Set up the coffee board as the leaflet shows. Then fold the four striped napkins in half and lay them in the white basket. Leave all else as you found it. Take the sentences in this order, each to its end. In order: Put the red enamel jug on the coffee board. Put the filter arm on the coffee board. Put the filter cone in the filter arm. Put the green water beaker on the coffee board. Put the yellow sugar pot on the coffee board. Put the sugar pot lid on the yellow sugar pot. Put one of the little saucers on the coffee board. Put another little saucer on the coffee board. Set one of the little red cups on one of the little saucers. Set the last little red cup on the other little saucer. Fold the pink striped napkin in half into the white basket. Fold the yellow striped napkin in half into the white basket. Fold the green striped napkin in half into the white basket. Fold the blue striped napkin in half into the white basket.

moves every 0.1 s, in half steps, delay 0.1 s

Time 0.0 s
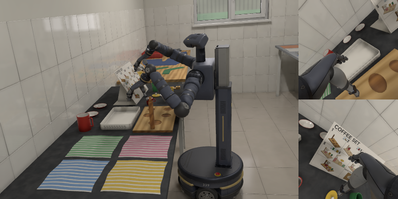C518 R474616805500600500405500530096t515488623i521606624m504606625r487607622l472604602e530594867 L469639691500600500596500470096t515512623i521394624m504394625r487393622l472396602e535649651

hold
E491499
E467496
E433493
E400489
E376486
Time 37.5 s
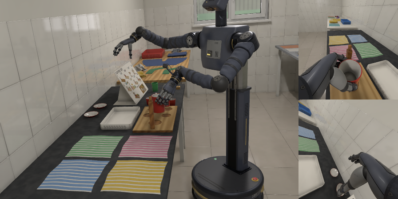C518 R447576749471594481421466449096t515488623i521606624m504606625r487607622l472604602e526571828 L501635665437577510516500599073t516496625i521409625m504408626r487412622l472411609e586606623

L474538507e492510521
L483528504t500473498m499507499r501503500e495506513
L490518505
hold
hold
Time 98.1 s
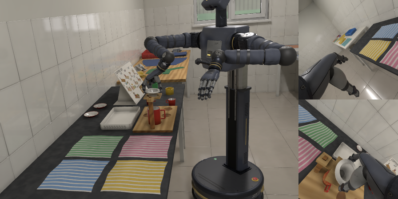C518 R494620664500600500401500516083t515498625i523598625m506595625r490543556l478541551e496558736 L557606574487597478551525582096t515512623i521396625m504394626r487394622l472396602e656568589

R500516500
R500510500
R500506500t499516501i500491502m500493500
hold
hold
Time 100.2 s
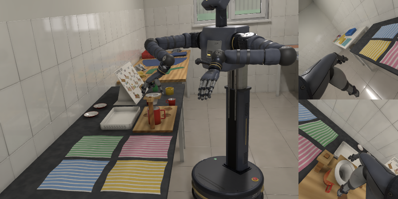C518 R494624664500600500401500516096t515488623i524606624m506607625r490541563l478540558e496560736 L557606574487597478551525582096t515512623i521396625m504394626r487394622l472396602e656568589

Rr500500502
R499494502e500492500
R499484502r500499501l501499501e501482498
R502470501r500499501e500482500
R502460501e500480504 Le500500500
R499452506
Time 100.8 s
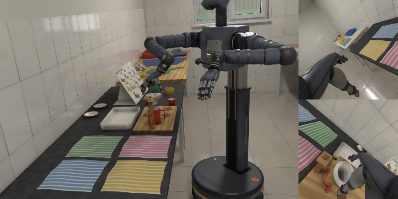C518 R494619664500600500401500516096t515488623i524606624m506606625r490540566l479539560e496556736 L557606574487597478551526582096t515512623i521396625m504394626r487394622l472396602e656567589

R497450514
R493458530501498498500
R489476549501496498500
R484490567500494500500
R483500577500492500500e486494584
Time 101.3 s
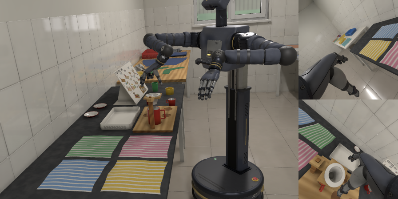C518 R493610670500600500401500514096t515488623i524606624m506606625r490540566l479539560e495552743 L557606574486597478551525582096t515512623i521396625m504394626r487394622l472396602e656567589

R483506582500492500500e491496588
R483506582500492500500e496498591
R483508582500492500500e501502594
R482506579500492500500
R481506581501492498500
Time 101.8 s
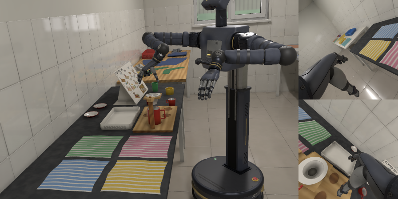C518 R488611691500600500400500507096t515488623i524606624m506606625r490540566l479539560e493552767 L557606574486597479551525582096t515512623i521396625m504394626r487394622l472396602e656568589

R481506581500492500500
R484506580500494500500
R484506580500494500500
R481506581500492500500e540504594
R481506581500492500500
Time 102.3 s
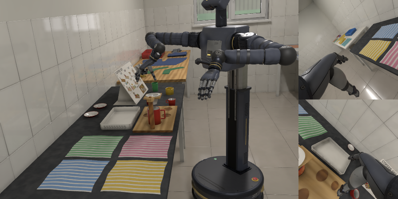C518 R483613713500600499400500500096t515488623i524606624m506606625r490540566l479539560e498555793 L557606574486597478551525582096t515512623i521396625m504394626r487394622l472396602e656568589

R482504579500492500500
R484506580503492499500
R484506580502494501500
R486506581500494500500
R490508581500492500500
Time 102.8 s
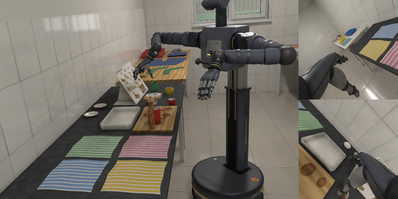C518 R479614734500600500400500493096t515488623i524606624m506606625r490540566l479539560e513558816 L557606574486597478551525582096t515512623i521396625m504394626r487394622l472396602e656567589

R493508580500492500500
R495508579500492500500
R500510580500492500500t500501500i500499500
R504510580500492500500t500505502i500497501m500497501r500500499l500500499
R507510579500492500500t500501500i500499500m500498500r499500500l500501500e589520542
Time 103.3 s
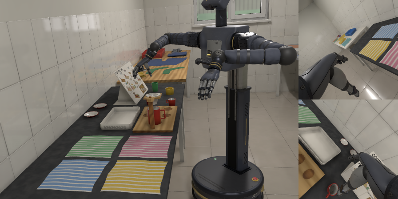C518 R477617756500600500401500485096t515488623i524605624m506606625r490540566l479539560e534562834 L557606574486597478551525582096t515512623i521396625m504394626r487394622l472396602e656567589

R512512579500492500500
R514512578500490500500t500501500i500499500m500499499r500500501
R516512579500490500500t500501501m500499500
R519514579500492500500t500502501m500498500l500499500e586504517
R520514579500492500500e583506511
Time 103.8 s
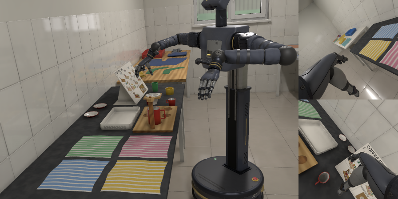C518 R480620777500600500403500477096t515491624i524603625m506604625r490540566l479540560e558566843 L557606574486597478551525582096t515512623i521396625m504394626r487394622l472396602e656568589

R519514579500490500500i500498501m500499500e578498508
R519514579500490500500t500501500m500499500e569494503
R519512579500492500500e565494501
R520512579500492500500t500504501i500497500m500497500r500500499l501500499e560494499
R521514578503490499500t500501500i500498500l501500500e548496496
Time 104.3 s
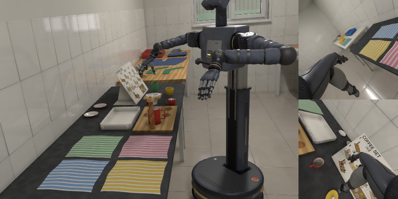C518 R485623798500600499405500470094t515493624i524601626m506602625r490540566l478539560e578565845 L557606574487597478551525582096t515512623i521396625m504394626r487394622l472396602e656567589

R521514578503490499500t500505501i500500501e541500495
R519514579500490500500t500500499i500500499m500499500e535508494
R518514580500490500500t500502500i500498500m500498500
R520514579500490500500t500499499
R519514579500490500500
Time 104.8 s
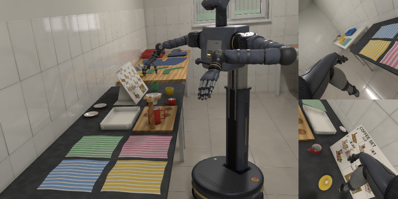C518 R490627819500600500408500461088t515496625i523598625m506599625r490540566l479539560e589566843 L557606574486597478551525582096t515512623i521396625m504394626r487394622l472396602e656567589

R520516577500492500500t499500500
R517522573500492500500t500501500i500499500m500499500
R515530569501494498500
R510538565503494499500
R506544560
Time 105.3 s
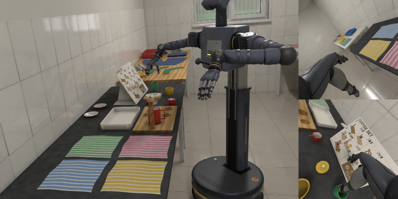C518 R495632839500600499411500455085t515497624i523597626m506597625r490540566l479539560e593572842 L557606574486597478551525582096t515512623i521396625m504394626r487394622l472396602e656567589

R504550552
R503552545500500500500
R502546538
R502536530
R503524520
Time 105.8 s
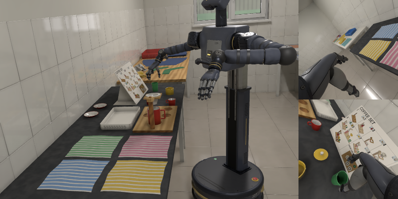C518 R497645852500600500411500453085t515497624i523596626m506597625r490540566l479539560e589580841 L557606574486597478551525582096t515512623i521396625m504394626r487394622l472396602e656567589

R500516512
R500508504
hold
hold
R500504500
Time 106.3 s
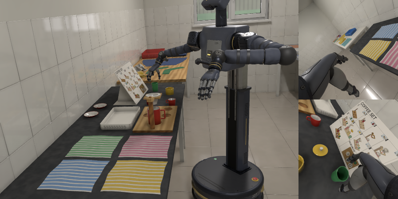C518 R497649855500600500411500453085t515497624i523596626m506597625r490540566l479539560e587582841 L557606574487597478551525582096t515512623i521396625m504394626r487394622l472396602e656567589

R500508500
R500516500
R500524500
R500530500
R500532500
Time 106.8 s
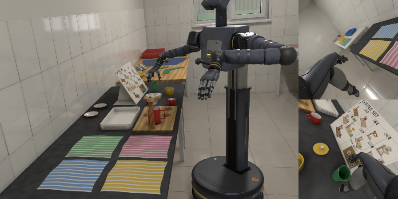C518 R497653855500600500411500454085t515497624i523596626m506597625r490540566l479539560e587584840 L557606574486597478551525582096t515512623i521396625m504394626r487394622l472396602e656567589

R502532501
R500528500
R500520500
R500512500
hold
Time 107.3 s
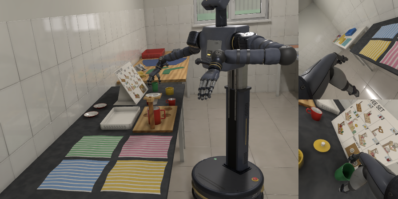C518 R497660855500600500411500453085t515497624i523596626m506597625r490540566l479539560e585588839 L557606574487597478551525582096t515512623i521396625m504394626r487394622l472396602e656567589

hold
R500500500
hold
Rt500505500i500497500m500496500
Rt500513500i500489500m500488500
Rt500512500m500488500
Rt500512500i500490500m500488500
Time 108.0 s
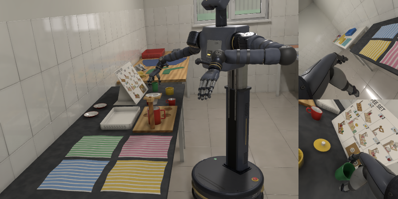C518 R497661855500600500411500454068t515506624i523589626m506589625r490540566l479539560e585588839 L557606574487597478551525582096t515512623i521396625m504394626r487394622l472396602e656567589

Rt500511500i500490500m500489500
Rt500504500i500490500m500495500
Rt500502500i500495500
Ri500499500m500498500
Rt501510499i500497499m500495499r500500498l500501498
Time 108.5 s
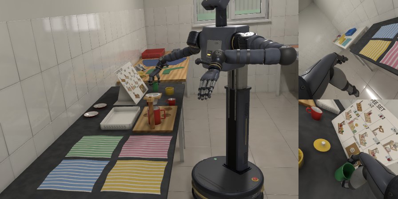C518 R497661855500600500411500454050t515513625i524578626m506579625r490540566l479539560e585588839 L557606574487597478551525582096t515512623i521396625m504394626r487394622l472396602e656567589

Rt501516497i499494498m500492498r500500497l500500497
Rt501517497i499493499r500500497l501500497
Rt501518497i499490499m500490498r500500497l501500497
Rr500500497
Rr500500497l500500498
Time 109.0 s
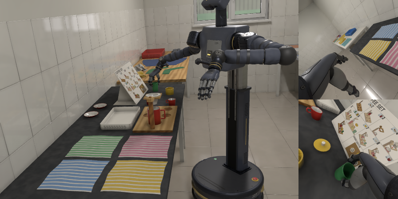C518 R497661855500600500411500454047t516516624i523578625m506577625r490540562l479539556e585588839 L557606574487597478551525582096t515512623i521396625m504394626r487394622l472396602e656567589

Rm500491498r500500497l500500498
R500498500t500517498i499491499l500500498
R500492500
R501484498t500516498i499492499m500492498r500501498l500501498
R501472498
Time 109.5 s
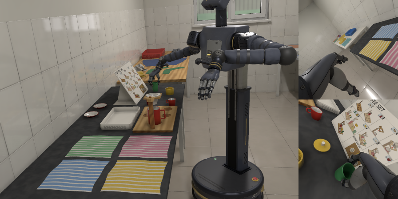C518 R497660856500600500411500454047t515515624i523577625m506577625r491540558l479539553e585588839 L557606574487597478551525582096t515512623i521396625m504394626r487394622l472396602e656567589

R500458500t501515497i500493499l500501499
R500444500t501515498m500493498r499501499l500501499
R500436496t501514498
R500436488
R497442476t501515498i499493499r500502499l500501500
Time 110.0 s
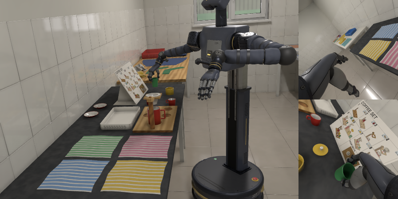C518 R497646855500600500411500454047t515515624i524577625m506577625r490541556l478541551e589580841 L557606574487597478551526582096t515512623i521396625m504394626r487394622l472396602e656567589

R497454460
R496468445
R493482433
R490490422t502516497m500492498
R491494416e506488501
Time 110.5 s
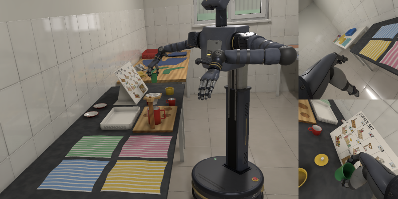C518 R496637843500600500411500454047t515515624i524577625m506577625r490543556l478542551e591574842 L557606574487597478551526582096t515512623i521396625m504394626r487394622l472396602e656567589

R491494416
R493494417
R493496417
R493496417
R490494417e477490505
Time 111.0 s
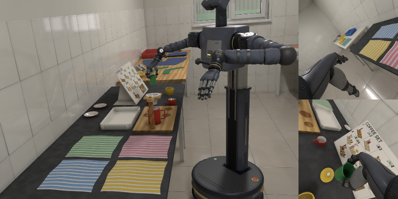C518 R493636821500600500411500454047t516516624i524578625m506577625r490543556l478542551e590570843 L557606574487597478551526582096t515512623i521396625m504394626r487394622l472396602e656568589

R490494417
R491494416
R493494417
R493494417e458508502
R493496417e454518500
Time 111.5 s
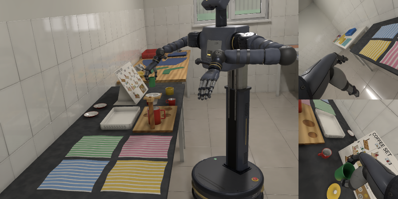C518 R491635799500600500412500453047t516516624i524578625m506577625r490543556l478542551e581567844 L557606574487597478551526582096t515512623i521396625m504394626r487394622l472396602e656568589

R490496417e446520498
R493498417e440514497
R493498417e433514493
R496500416e428512490
R498502417e423504487
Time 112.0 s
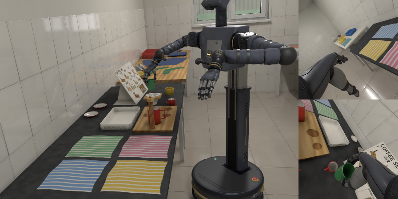C518 R489634774500600500412500453047t516516624i524578625m506577625r490543556l478542551e563572843 L557606574487597478551525582096t515512623i521396625m504394626r487394622l472396602e656568589

R499506418e414490483
R499506418e401474473
R498508417e391460466
R500508416e389462453
R500508416e393470442
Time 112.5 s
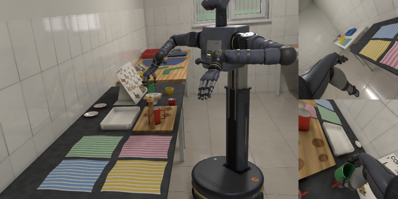C518 R489635754500600500412500453047t516516624i524578625m506577625r490543556l478542551e542567838 L557606574486597478551526582096t515512623i521396625m504394626r487394622l472396602e656568589

R500510416e399480434
R500512420e409486428
R501516428t500517497i499492499e421494427
R498528444e440502438
R499540461e455508448
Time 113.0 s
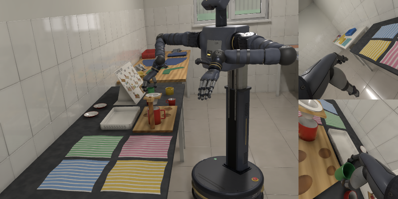C518 R489639733500600500412500453047t516516624i524578625m506577625r490543556l478542551e516561820 L557606574487597478551525582096t515512623i521396625m504394626r487394622l472396602e656568589

R498546478e470512463
R499544490
R499534497
R499520497
R501508498
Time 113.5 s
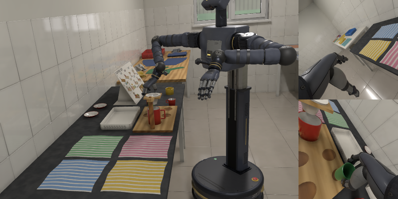C518 R488649727500600500412500453047t515516624i524578625m506577625r490543556l478542551e508564811 L557606574487597478551525582096t515512623i521396625m504394626r487394622l472396602e656568589

R500502500
hold
hold
R500502500
R500504500t502516498
R500508500
